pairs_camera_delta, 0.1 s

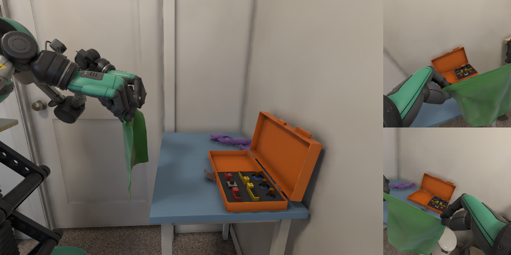R -159 -30 509, 24 74 63, 95 -30 -1, 0, tips 14 38 126, 25 49 125, 7 51 127, -10 43 56, -22 41 51. L -181 -77 697, 32 95 3, -94 33 -4, 0, tips 14 -38 126, 25 -49 125, 6 -52 127, -10 -43 56, -22 -42 51. Base. Camera 1175, 3 -95 -31

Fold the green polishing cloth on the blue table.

R: position x=-2 y=+12 z=+3 rotation rx=+0.0 ry=+0.0 rz=+0.3 thumb thumb_x=+1 thumb_y=+15 thumb_z=-5 index index_x=-3 index_y=-7 index_z=-3 middle middle_x=-1 middle_y=-8 middle_z=-4 ring ring_x=+0 ring_y=+0 ring_z=+0 little little_x=+0 little_y=+0 little_z=+0 | L: position x=-6 y=+11 z=+2 rotation rx=+0.0 ry=-0.2 rz=+0.5 thumb thumb_x=+1 thumb_y=-15 thumb_z=-5 index index_x=-3 index_y=+7 index_z=-3 middle middle_x=-1 middle_y=+8 middle_z=-4 ring ring_x=+0 ring_y=+1 ring_z=+0 little little_x=+0 little_y=+0 little_z=+0 | base forward=+0 left=+0 turn_left=+0.0
